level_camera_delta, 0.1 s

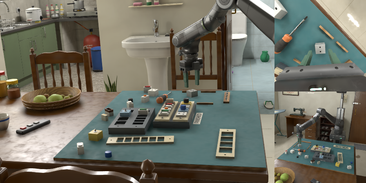R 235 497 1901, 0 100 -1, 85 0 52, 56. Base. Camera 573, -2 26 96, 100 7 0

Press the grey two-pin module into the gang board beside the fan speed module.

R500503501500500500500 B500500500
